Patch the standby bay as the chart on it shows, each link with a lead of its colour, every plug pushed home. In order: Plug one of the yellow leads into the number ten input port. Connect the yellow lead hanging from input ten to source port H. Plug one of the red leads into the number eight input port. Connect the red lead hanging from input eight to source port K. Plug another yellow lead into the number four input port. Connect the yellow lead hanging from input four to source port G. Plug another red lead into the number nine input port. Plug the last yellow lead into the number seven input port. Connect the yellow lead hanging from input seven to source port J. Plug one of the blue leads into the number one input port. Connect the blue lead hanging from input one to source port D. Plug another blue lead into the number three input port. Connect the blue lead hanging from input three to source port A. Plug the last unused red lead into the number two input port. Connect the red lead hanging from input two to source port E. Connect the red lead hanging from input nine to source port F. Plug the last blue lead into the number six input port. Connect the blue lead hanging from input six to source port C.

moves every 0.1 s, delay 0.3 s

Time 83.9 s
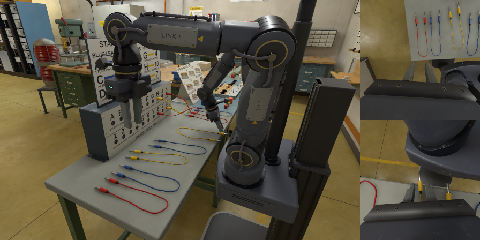C526 R562629487544589489476500403026e563512458 L471558367500600500556500583026e549505358

hold
R501499501500500500475
hold
hold
R501500500
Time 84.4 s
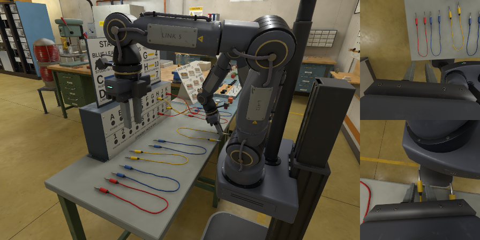C526 R562632487544589489476500403026e560514459 L472558367500600500556500583026e549505358

hold
hold
hold
hold
R501487501
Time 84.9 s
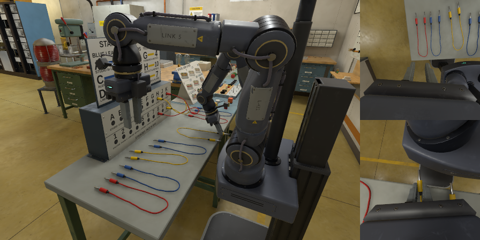C526 R562632487544589489476500403012e559514459 L471558367500600500556500583026e549505358

R499474500
R486469495e522492487
R472471491e509502479
R458477487e496508481 L501500500
R453485486500499500500e485514481
R455491487500491500500e482518478
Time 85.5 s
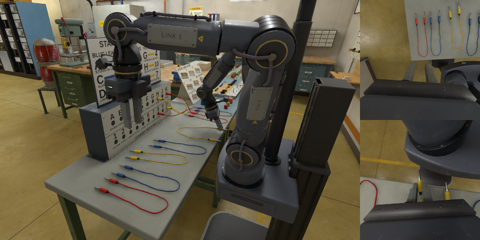C526 R557622486544589489476500403012e567511454 L472558367500600500556500583026e549505358

R461494490499482500500e486516482
R468495493499476501500e491510489
R472496495500472501500e495506492
R475497495500470501500
R475498496500470500500
